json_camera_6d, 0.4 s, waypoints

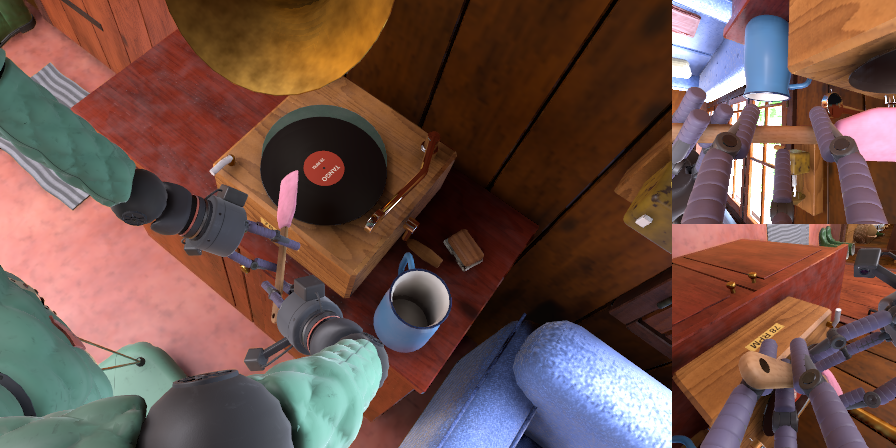R -98 105 873, -52 -29 80, -73 -34 -59, 14. L -90 42 889, 75 33 57, -28 -63 73, 48. Camera 1071, 8 -44 -90
{"right": {"position": [-0.098, 0.105, 0.873], "rotation": [-0.444, 0.895, 0.038, -0.731, -0.338, -0.593], "gripper": 0.014}, "left": {"position": [-0.090, 0.042, 0.889], "rotation": [-0.596, 0.706, 0.382, -0.278, -0.628, 0.727], "gripper": 0.048}}

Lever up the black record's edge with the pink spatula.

{"right": {"position": [-0.097, 0.108, 0.873], "rotation": [-0.450, 0.892, 0.034, -0.721, -0.341, -0.603], "gripper": 0.001}, "left": {"position": [-0.108, 0.034, 0.876], "rotation": [-0.531, 0.786, 0.318, -0.347, -0.543, 0.764], "gripper": 0.048}}
